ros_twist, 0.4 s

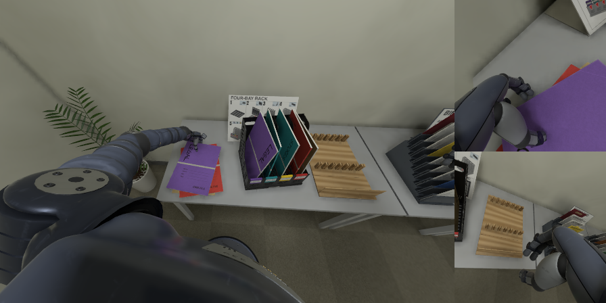R 514 -382 1247, -9 0 -100, 99 -5 -9, 22, tips 15 28 124, 23 65 125, 6 65 125, -10 40 66, -22 39 60. L 582 465 782, -9 -7 -99, -95 -28 10, 66, tips 15 -6 124, 24 -87 125, 7 -87 125, -10 -40 66, -21 -39 60. Base. Head 26 54. Camera 117 31 1564, 52 25 -81, 43 -90 0

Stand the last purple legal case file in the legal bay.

right_twist: {linear: {x: 0.000, y: 0.000, z: 0.000}, angular: {x: 0.00, y: 0.00, z: 0.00}}
right_gripper: {position: 0.022}
right_thumb: {thumb_x: 0.000, thumb_y: 0.000, thumb_z: 0.000}
right_index: {index_x: 0.000, index_y: 0.000, index_z: 0.000}
right_middle: {middle_x: 0.000, middle_y: 0.000, middle_z: 0.000}
right_ring: {ring_x: 0.000, ring_y: 0.000, ring_z: 0.000}
right_little: {little_x: 0.000, little_y: 0.000, little_z: 0.000}
left_twist: {linear: {x: -0.095, y: -0.043, z: -0.004}, angular: {x: 0.00, y: 0.00, z: 0.00}}
left_gripper: {position: 0.066}
left_thumb: {thumb_x: 0.000, thumb_y: 0.000, thumb_z: 0.000}
left_index: {index_x: 0.000, index_y: 0.000, index_z: 0.000}
left_middle: {middle_x: 0.000, middle_y: 0.000, middle_z: 0.000}
left_ring: {ring_x: 0.000, ring_y: 0.000, ring_z: 0.000}
left_little: {little_x: 0.000, little_y: 0.000, little_z: 0.000}
cmd_vel: {linear: {x: 0.000, y: 0.000}, angular: {z: 0.000}}
head: {pan: 0.00, tilt: 0.00}
